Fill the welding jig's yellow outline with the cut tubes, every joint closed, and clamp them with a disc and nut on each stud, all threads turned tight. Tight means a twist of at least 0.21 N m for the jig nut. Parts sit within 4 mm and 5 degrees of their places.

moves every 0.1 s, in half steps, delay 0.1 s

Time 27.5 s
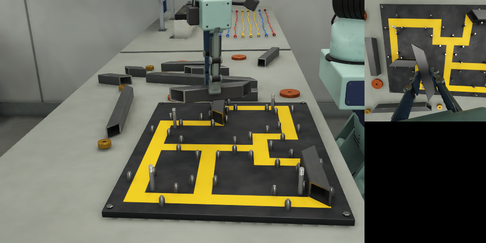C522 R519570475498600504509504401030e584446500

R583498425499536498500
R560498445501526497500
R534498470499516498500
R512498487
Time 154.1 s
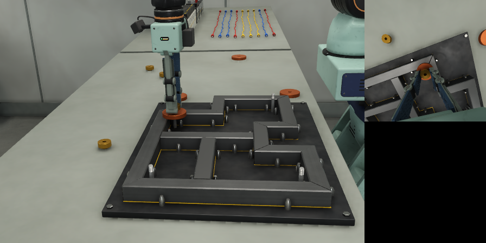C522 R491582485499600499541501591028e554460522

R499500503501614497500
R501500502502614499500
R501500502502610499500
R501500502502610499500
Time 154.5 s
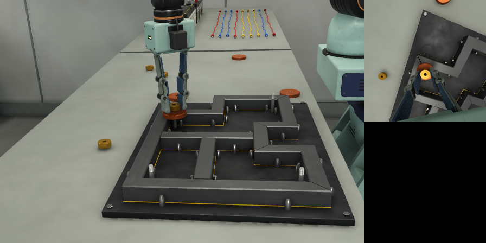C522 R491582485500600499596501527028e556460516

R501500502501612497500e512500465
R501500502501614497500
R501500502501612497500
R501500502501612497500
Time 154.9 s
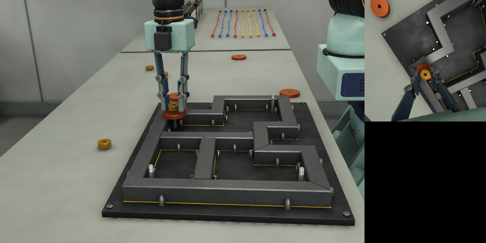C522 R491582485499600499584500446028e559460509

R501500502501612497500
R500500500501612497500
R500500500501612497500
R501500502501612497500e511508468
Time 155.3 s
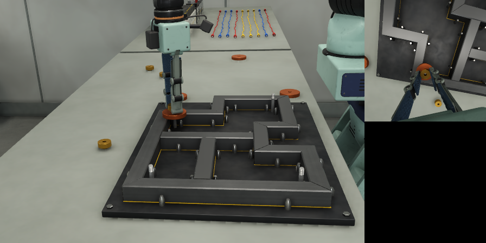C522 R491582485500600499514499401028e561460503

R501500502499612498500
R501500502499614498500
R501500502501612497500
R501500502501612497500
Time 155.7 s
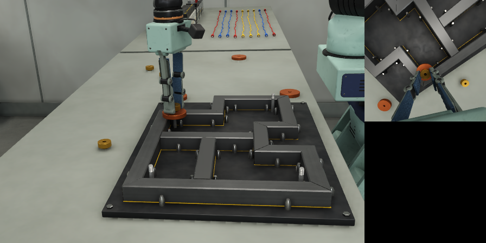C522 R491582486500600499434499425028e563462497

R500500500501612497500e512512461
R500500500503610496500
R500500500503614496500
R500500500503612496500
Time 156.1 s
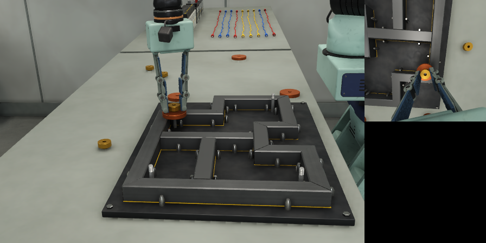C522 R491582486500600499400500500028e565465489

R500500500501612497500
R500500500501612497500
R500500500501612497500
R500500500500614496500e506528459
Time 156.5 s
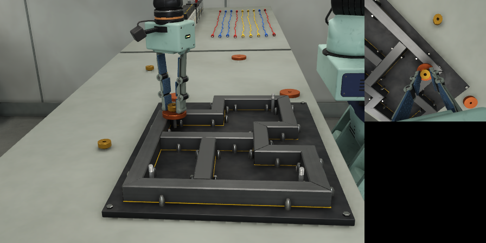C522 R491582486499600499435500576028e568468482

R500500500500612496500
R500500500500604496500e507532461
R500500500501564497500
hold
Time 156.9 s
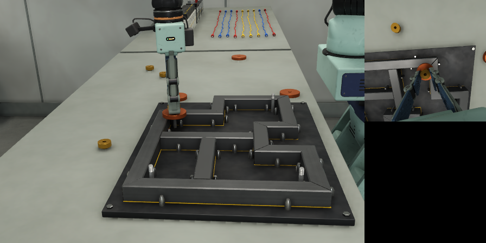C522 R491582486500600499508501600028e569474474

R500498500500502500500
hold
R500498500500500500510
hold
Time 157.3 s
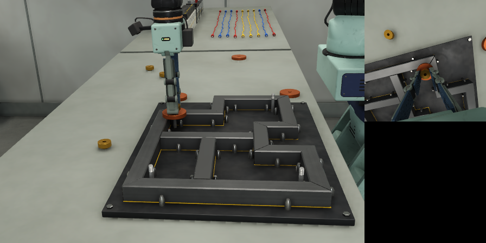C522 R491582486500600499512501599029e569474474

hold
hold
R501502502500492500500
R501502502501454502500
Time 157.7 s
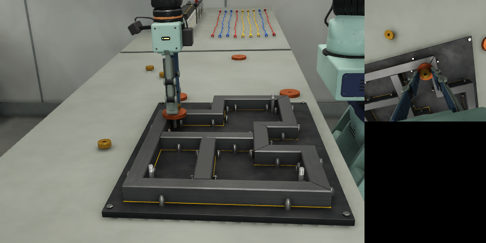C522 R491582486500600499510501600038e569474474

R500500500499412503500
R500500500498392501500
R500500500499390503500
R500500500499388503500
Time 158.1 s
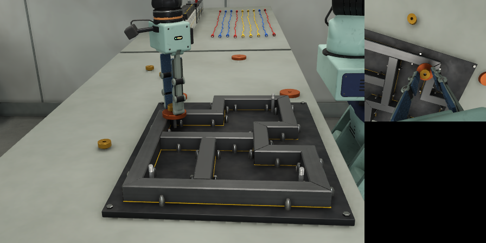C522 R491582486500600499439501579038e567469481

R500498500499390503500
R500500500499388503500e492484529
R500500500499390503500
R500500500499388503500
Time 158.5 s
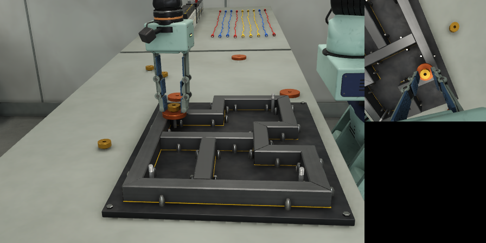C522 R491582486499600499400500507038e565465488

R501500502501390502500
R500498500501390502500
R499498498498390501500
R500500500498390501500
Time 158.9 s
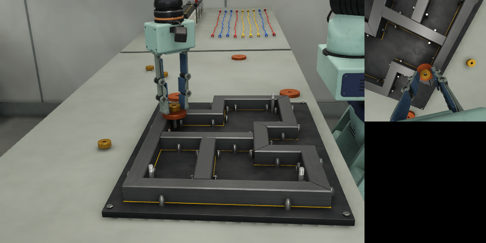C522 R491582486500600499428499430038e563462496

R500502500501388502500
R500500500501390502500
R500498500498390501500
R501500502498390501500
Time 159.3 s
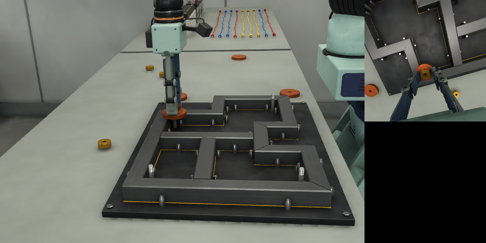C522 R491582485500600499506499400038e561461503

R500500500500390500500e491498522
R499500498501390502500
R500500500499390503500
R501500502500390500500
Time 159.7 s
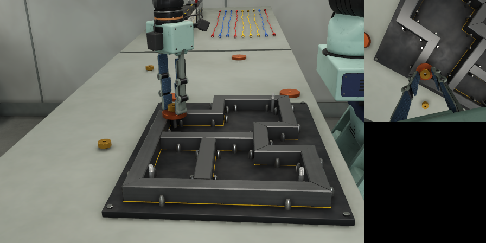C522 R491582485499600499579500438038e559460509

R500500500500390500500
R499500498500388500500
R501500502500392500500
R500500500500388500500
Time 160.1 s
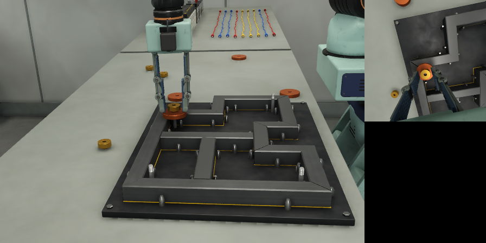C522 R491582485500600499598500518038e556460515

R500500500498390501500
R500500500498390501500
R500500500501390502500e493502521
R500500500501390502500
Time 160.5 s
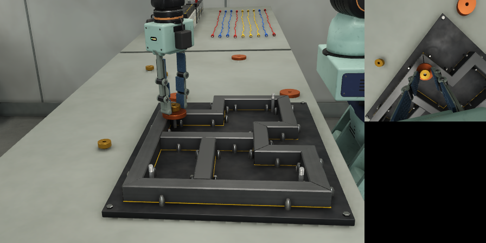C522 R491582485500600499552501585038e554461521

R502500499500390500500
R501502502500390500500
R500502500500396500500
R500500500500436500500
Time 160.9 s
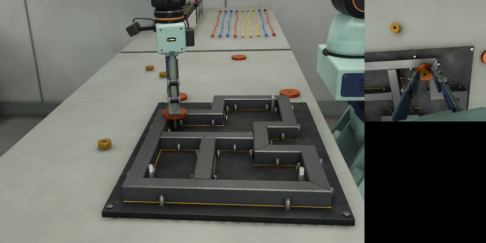C522 R491583485500600500473500596038e551462527

R498498501498478501462
R499500498
hold
hold
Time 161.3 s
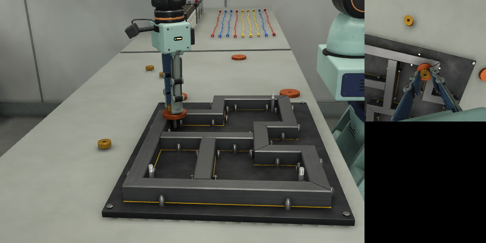C522 R491582485499600499463501593029e551462528

hold
hold
R500500500500508500500
R500500500500546500500
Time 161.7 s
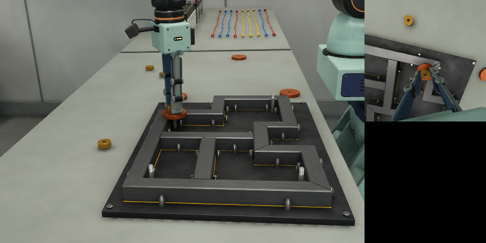C522 R491582485499600499466501594028e551462528

R500500500499588498500
R500500500499604498500e513492467
R500500500500608500500
R500500500502610499500
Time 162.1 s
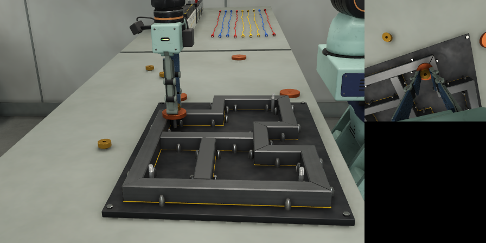C522 R491583485500600499538501593028e553461522

R501500502502610499500
R501500502500610500500
R501500502501610497500
R500500500501608497500
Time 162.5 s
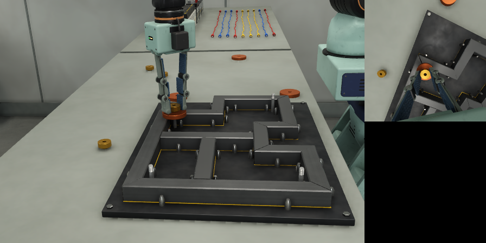C522 R491583485500600499594501535028e556460516

R500500500501610497500
R500500500501610497500e513500467
R501500502501608497500
R500500500501608497500
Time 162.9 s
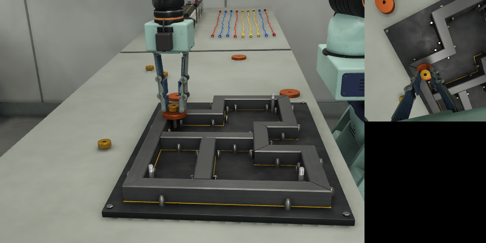C522 R491583485499600499588500453028e558460510

R500500500501608497500
R501500502499610498500
R501500502499608498500
R501500502501610497500
